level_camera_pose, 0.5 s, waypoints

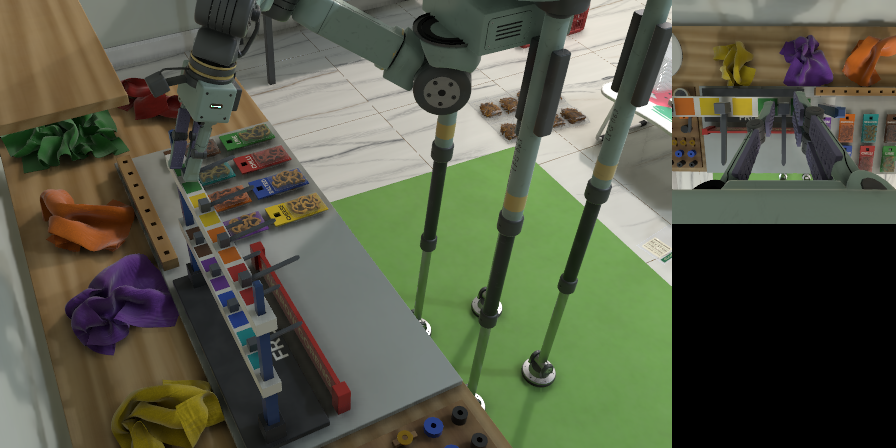R -217 650 833, -30 94 -16, -45 1 89, 23. Base. Camera 1742, 0 68 73, 100 0 0
R446663458470594484455501589023 B500500500

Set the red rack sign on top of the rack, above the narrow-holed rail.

R446660459470594484455501589019
